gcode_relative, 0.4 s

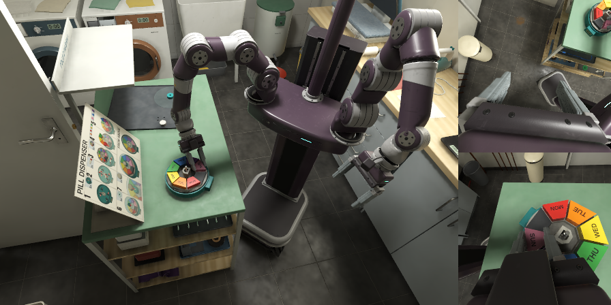R 400 -265 72, 32 59 -74, 88 -48 0, 37. L 350 259 308, 33 -28 -90, -64 -77 1, 94. Base. Camera 912 165 1009, -54 -30 -79, -54 84 4

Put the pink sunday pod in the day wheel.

T1 G91 G1 X0.1 Y-0.6 Z-0.5 A0.0 B0.0 C0.0 S52.0
